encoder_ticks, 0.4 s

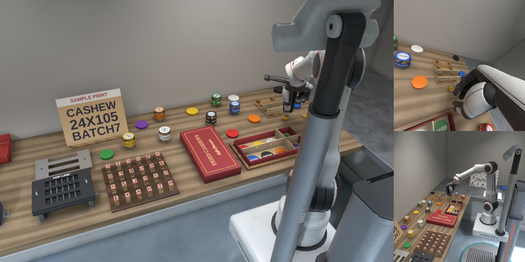R joints 26 4 121 -34 25 31, 553 -264 106, 0 -2 -100, 75 -66 1, 14, tips 21 49 176, 34 84 178, 9 84 178, -14 57 94, -31 55 84. Torso joints 443. Camera -435 537 914, 74 -29 -61, -35 -93 1
2348,2088,3421,1666,2331,2401,14,21,49,176,34,84,178,9,84,178,-14,57,94,-31,55,84,443

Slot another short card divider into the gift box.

2395,2172,3332,2041,2289,1911,13,21,50,176,34,85,178,9,84,178,-14,57,94,-30,55,85,443
